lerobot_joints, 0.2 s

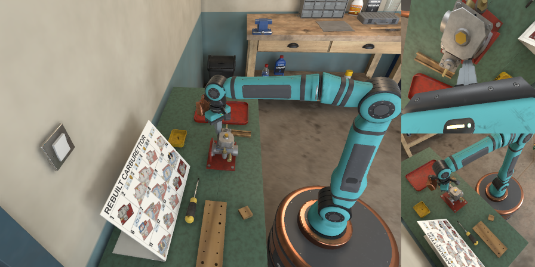R joints -4 -1 100 1 82 33, 640 46 123, -3 2 -100, 48 88 0, 0. Camera 337 846 871, 33 -67 -66, -91 -41 -4
{"j1.pos": -4.1, "j2.pos": -0.9, "j3.pos": 100.4, "j4.pos": 1.3, "j5.pos": 82.2, "j6.pos": 32.7, "grip.pos": 0}

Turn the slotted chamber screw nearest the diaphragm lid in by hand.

{"j1.pos": -4.1, "j2.pos": -0.9, "j3.pos": 100.6, "j4.pos": 1.6, "j5.pos": 82.7, "j6.pos": 32.7, "grip.pos": 0}
